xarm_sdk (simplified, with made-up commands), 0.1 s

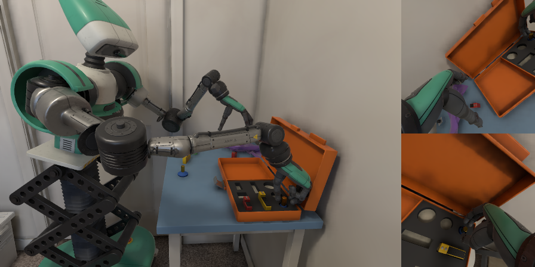R 719 -209 812, -10 10 -99, 99 6 -10, 25, tips 15 27 124, 24 67 125, 6 67 125, -10 40 65, -21 39 59. L 589 98 917, 0 0 -100, -100 0 0, 96, tips 15 12 123, 21 -106 124, 4 -106 125, -13 -107 122, -28 -104 102. Base. Camera 509 -767 1175, -6 95 -31, 100 8 3
right.set_servo_cartesian([719.2, -208.8, 812.3, -174.5, -6.0, 92.8])
right.set_gripper_position(221)
right.move_thumb(15.1, 26.9, 124.4)
right.move_index(23.8, 66.9, 125.3)
right.move_middle(6.1, 66.7, 125.3)
right.move_ring(-9.7, 40.1, 65.5)
right.move_little(-21.0, 38.8, 59.2)
left.set_servo_cartesian([588.7, 98.4, 917.1, 179.9, -0.2, -89.9])
left.set_gripper_position(850)
left.move_thumb(15.0, 12.0, 123.1)
left.move_index(21.1, -105.6, 124.2)
left.move_middle(4.0, -106.2, 125.3)
left.move_ring(-12.6, -106.9, 121.5)
left.move_little(-28.2, -104.4, 102.2)
base.move(0.0, 0.0, 0.0)

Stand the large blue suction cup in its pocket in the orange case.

right.set_servo_cartesian([717.6, -208.5, 827.8, -174.5, -6.0, 92.8])
right.set_gripper_position(264)
right.move_thumb(15.1, 24.2, 124.3)
right.move_index(23.8, 69.3, 125.3)
right.move_middle(6.1, 69.2, 125.3)
right.move_ring(-9.7, 40.2, 65.5)
right.move_little(-20.8, 38.8, 58.4)
left.set_servo_cartesian([588.6, 98.5, 917.2, 179.9, -0.2, -89.9])
